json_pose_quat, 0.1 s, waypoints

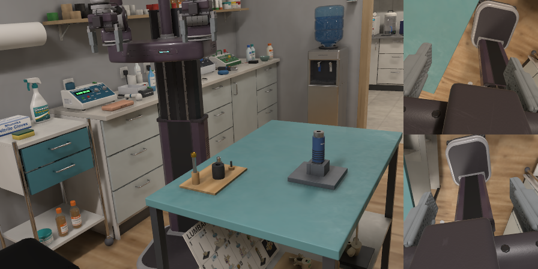R 343 -66 444, 0 0 -100, 0 -100 0, 94. L 307 278 461, 0 0 -100, 0 -100 0, 94. Base. Camera 1576 707 537, -90 -32 -30, -31 95 -7
{"right": {"position": [0.343, -0.066, 0.444], "rotation": [0.000, 1.000, 0.000, 0.000], "gripper": 0.094}, "left": {"position": [0.307, 0.278, 0.461], "rotation": [0.000, 1.000, 0.000, -0.001], "gripper": 0.094}, "base": [0.000, 0.000, 0.000]}

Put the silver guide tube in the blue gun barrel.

{"left": {"position": [0.307, 0.277, 0.461], "rotation": [0.000, 1.000, 0.000, 0.000]}, "base": [-0.020, 0.036, -0.129]}
